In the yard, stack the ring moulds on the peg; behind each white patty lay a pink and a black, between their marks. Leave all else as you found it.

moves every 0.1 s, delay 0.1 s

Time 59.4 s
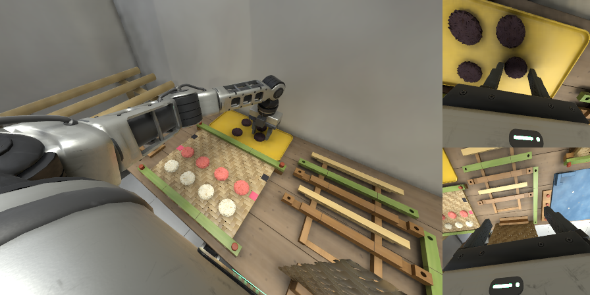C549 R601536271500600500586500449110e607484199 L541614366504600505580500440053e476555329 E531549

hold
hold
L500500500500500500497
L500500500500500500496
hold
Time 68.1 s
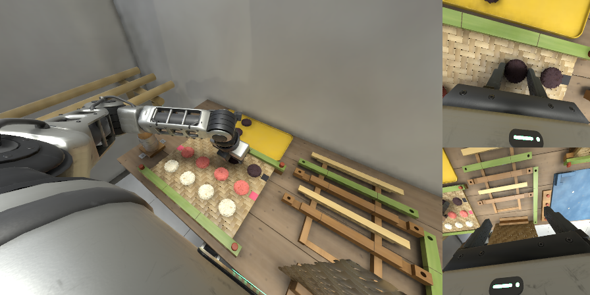C549 R601536271500600500586500449110e607484199 L512609333522593530580500440049e428559325 E531549

hold
hold
L500498500
L501487502
L502477508499500500500
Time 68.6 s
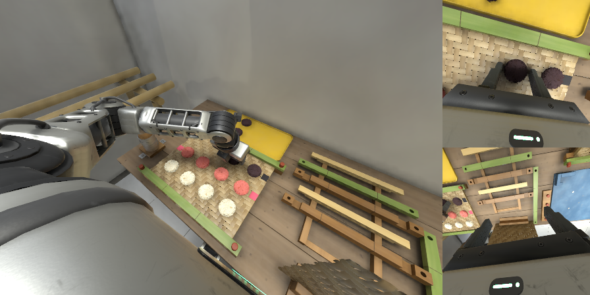C549 R601536271500600500586500449110e607484199 L512609333522593529580500440056e428560325 E531549

L503482525495500504500
L505492542491500507500e518487511
L507499550488500508500
L508501552488500509500
L507502551490500508500
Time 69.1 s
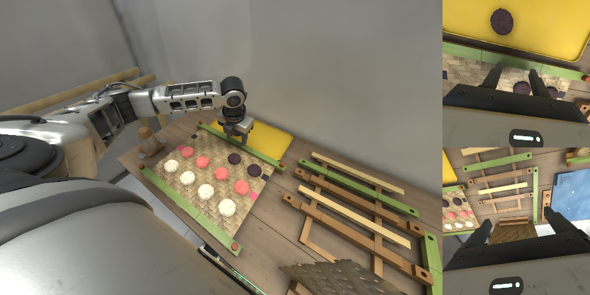C549 R601536271500600500586500449110e607484199 L515603352512598516580499441056e435554330 E531549

L507502548491500508500
L505502540492500507500
L504502529494500505500
L501501517
L500501506500499501500
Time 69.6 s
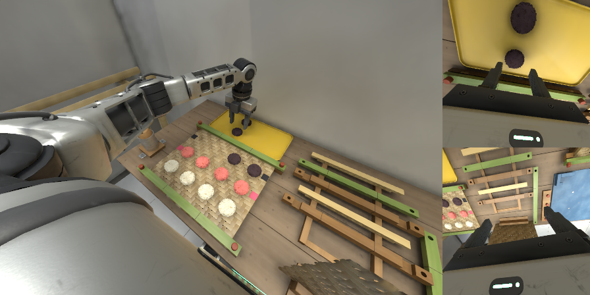C549 R601536271500600500586500449110e607484199 L518604373501600499580499440056e456550333 E531549

hold
hold
hold
hold
L499509500
L499518500500501500500
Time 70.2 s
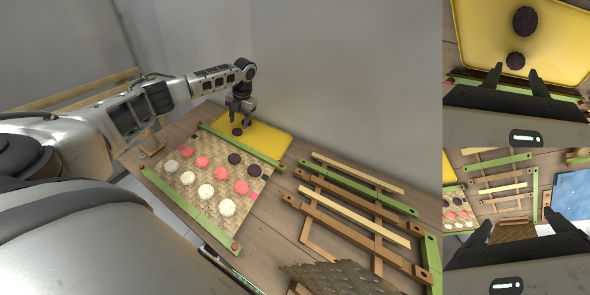C549 R601536271500600500586500449110e607484199 L518604374500600500581500441056e458550333 E531549

L500521500
L500519500500500500497
L500516500500500500496
L499513500
L500507500501500500497
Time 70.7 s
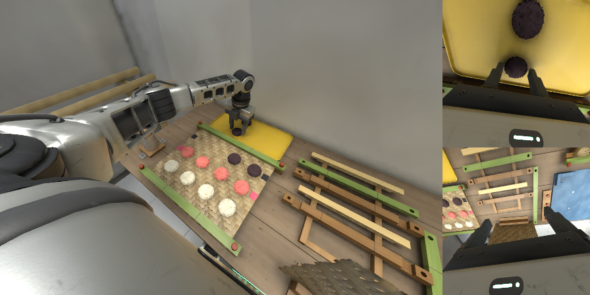C549 R601536271500600500586500449110e607484199 L517613374500600500580500440052e458554332 E531549

hold
hold
L500500500499500500497
hold
L500498500
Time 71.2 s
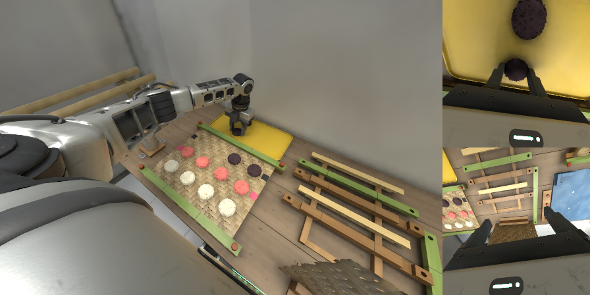C549 R601536271500600500586500449110e607484199 L517615374500600500580500440047e459555332 E531549

L500487500500500500497
L498475498
L490470487e478488504
L480474474e464491502
L472485464e457498498
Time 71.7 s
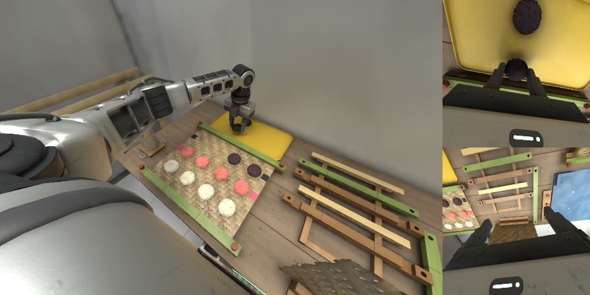C549 R601536271500600500586500449110e607484199 L515607371500600500580500440046e454552333 E531549

L468495457e453502493
L466500455e453501490
L467502458
L476508468
L487512481
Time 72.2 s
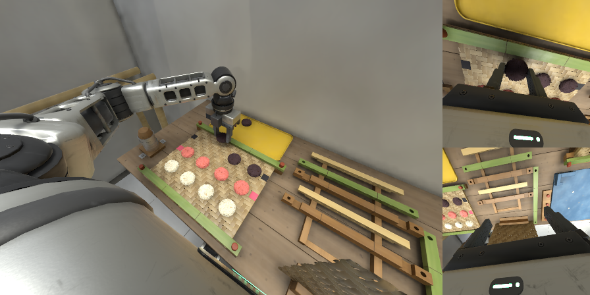C549 R601536271500600500586500449110e607484199 L499603350500600501580500440046e430551329 E531549

L494510492
hold
hold
hold
L501506499
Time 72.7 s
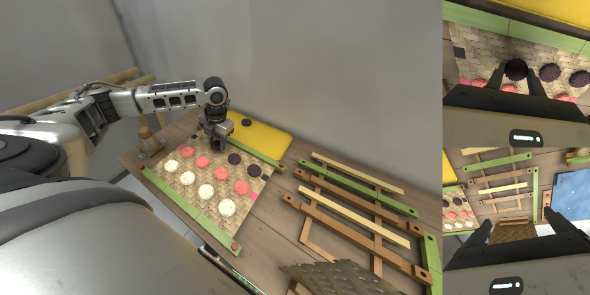C549 R601536271500600500586500449110e607484199 L495606344500600500580500440046e425552327 E531549

L501512499
L500512500
L500508500500500500510
hold
L500501500
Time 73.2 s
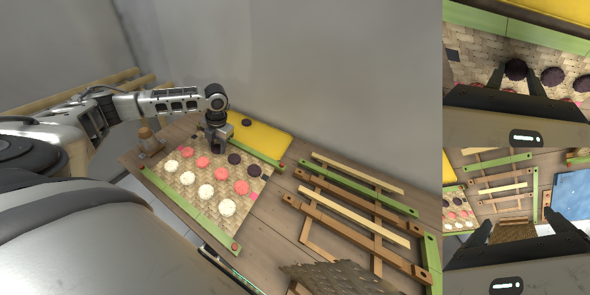C549 R601536271500600500586500449110e607484199 L496611344500600500580500440056e426554327 E531549

hold
L500498500
L500489500
L502481503501500500500
L512481515503500498500
L522486528505500496500
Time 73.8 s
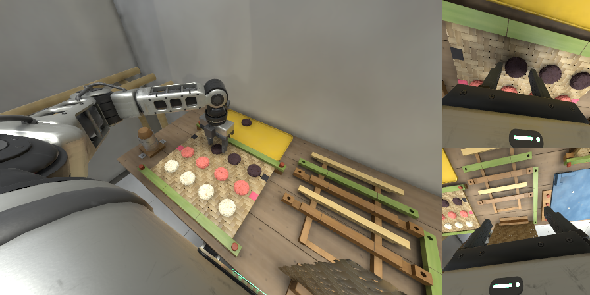C549 R601536271500600500586500449110e607484199 L496607345500600500580500441056e426553327 E531549

L528492537507500495500
L530498540508500495500
L531500541508500494500
L531501541508500494500e527499506
L531501541508500494500e529497506
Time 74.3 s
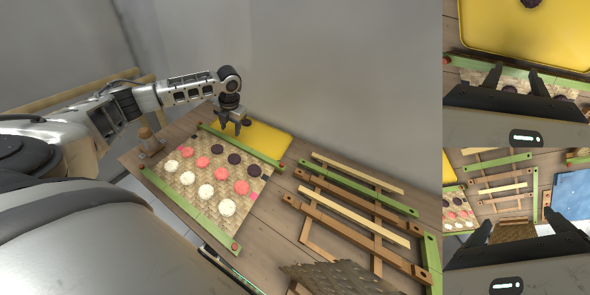C549 R601536271500600500586500449110e607484199 L510603364509599512580500441056e438553331 E531549

L530501541508500494500
L530500540508500494500
L528500538508500495500
L522500529506500496500
L515500520505500497500
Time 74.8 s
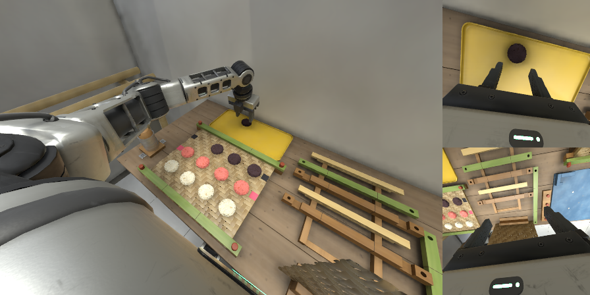C549 R601536271500600500586500449110e607484199 L526603386519595526580500441056e455552333 E531549

L507500510
hold
hold
hold
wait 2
L500509500
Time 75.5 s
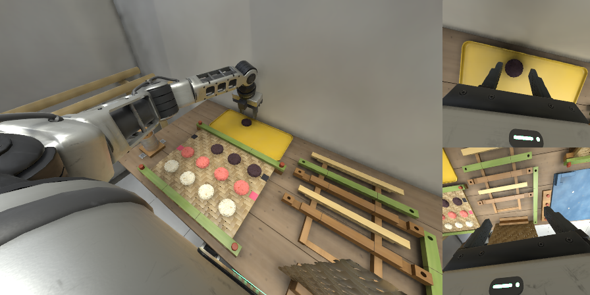C549 R601536271500600500586500449110e607484199 L530603391521593530580501441056e460552333 E531549

L500518500500500499500
L500522500
L500519500500500500497
L500516500500500500496
L500513500500500500497
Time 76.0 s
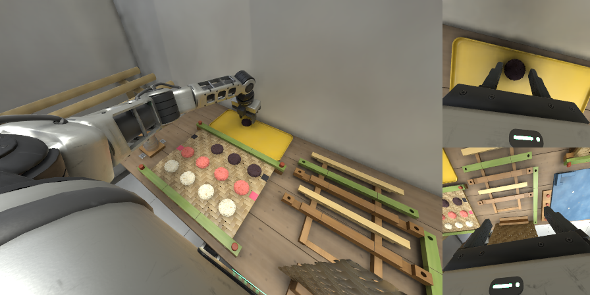C549 R601536271500600500586500449110e607484199 L530611391522593530581500441053e461556332 E531549

L500507500
hold
L500500500
L500500500500500500497
hold
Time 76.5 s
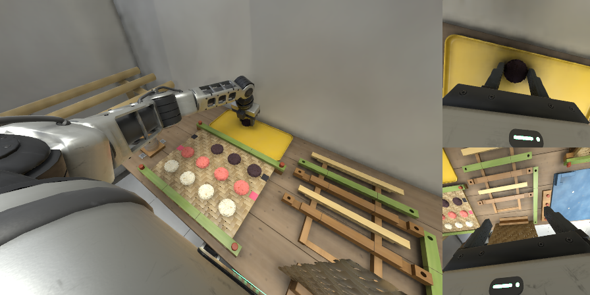C549 R601536271500600500586500449110e607484199 L530615391522593530581500441050e461557331 E531549

L500498500
L500487500500500500497
L498475499
L486470491e474488505
L472474482500499500500
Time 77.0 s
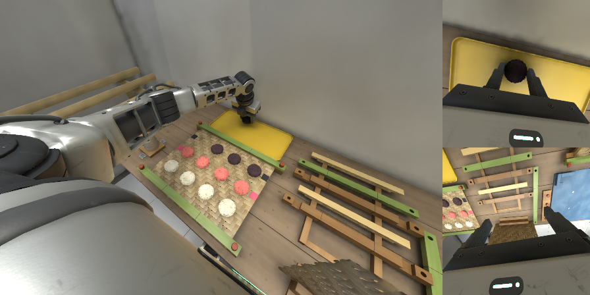C549 R601536271500600500586500449110e607484199 L530609391522593530580500441046e460555332 E531549

L461485475499497500500
L456495470499497500500
L454500468500497500500
L453501468
L452501468499498500500
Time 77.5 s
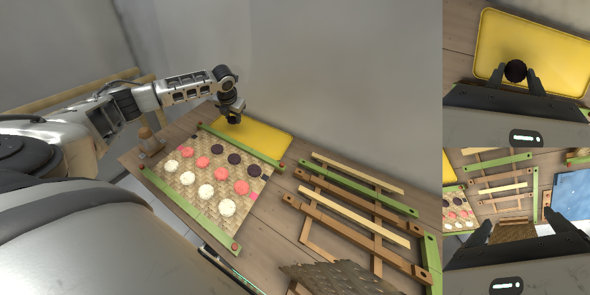C549 R601536271500600500586500449110e607484199 L510602377521593531583500444046e433553330 E531549

L453501468499497500500
L453502468499497500500e454481477
L456502470499497500500
L468508478
L482512487
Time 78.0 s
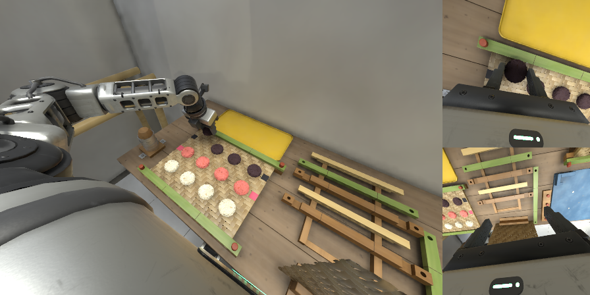C549 R601536271500600500586500449110e607484199 L485602360519593532586500448046e407545317 E531549

L492510495
hold
hold
hold
L501506500
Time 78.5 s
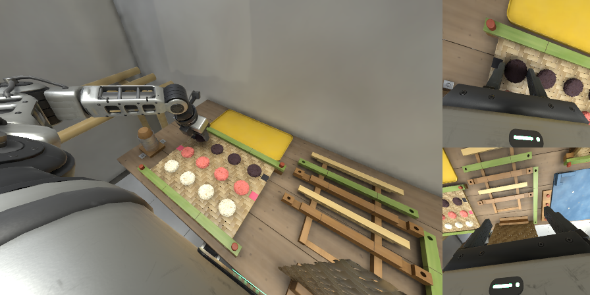C549 R601536271500600500586500449110e607484199 L480606357519593531586499449046e403543314 E531549

L500511499
L500511499
L500508500500500500510
hold
L500501500
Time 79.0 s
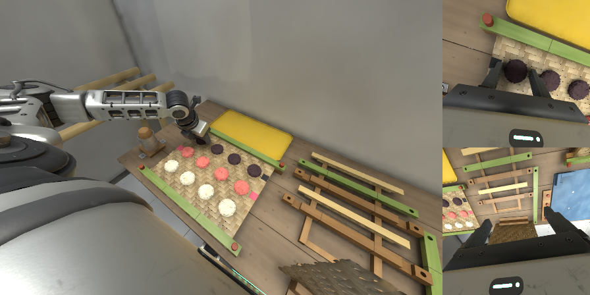C549 R601536271500600500586500449110e607484199 L480610357519593531586499449056e403545314 E531549

hold
L500498500
L500487500
L500473500
L501460497
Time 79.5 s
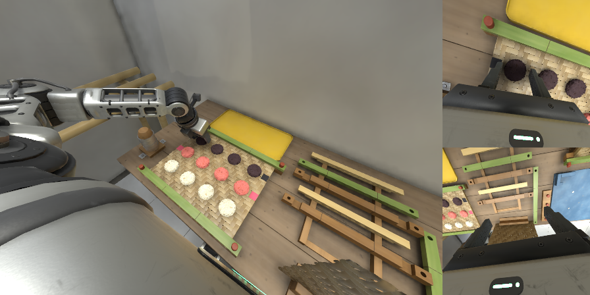C549 R601536271500600500586500449110e607484199 L480606357519593531586499449056e403544314 E531549

L502453494499500501500
L502456489493499505500
L503462484487499508540
L505466480484500510540
L505467478484501510540
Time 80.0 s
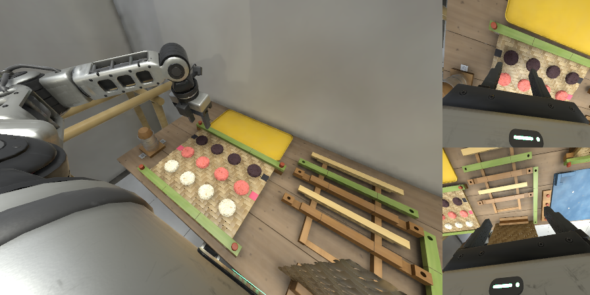C549 R601536271500600500586500449110e607484199 L481583351512597519586500449071e406541317 E531549

L504471479486501509524e525493518
L503477484489500507500e518490513
L502488491494500504500
L501497497
hold
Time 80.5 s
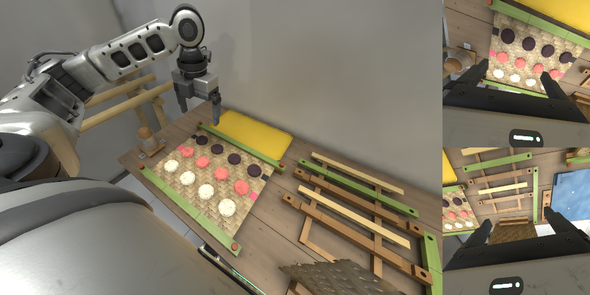C549 R601536271500600500586500449110e607484199 L483571343500600500586500448110e416538325 E531549

hold
hold
hold
hold
hold
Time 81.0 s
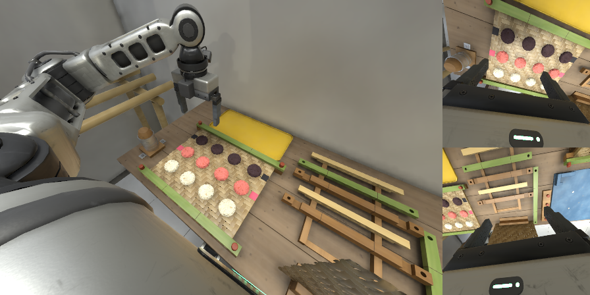C549 R601536271500600500586500449110e607484199 L483572343500600500586500448110e417538326 E531549

hold
hold
hold
hold
hold
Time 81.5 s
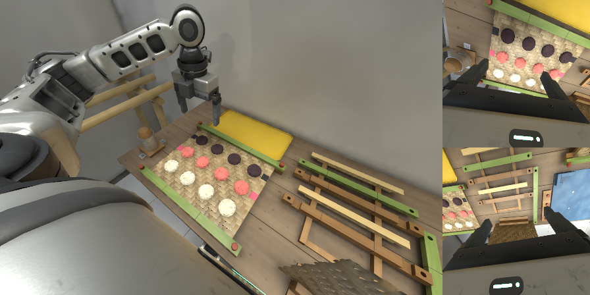C549 R601536271500600500586500449110e607484199 L483572343500600500586500448110e417538326 E531549

done
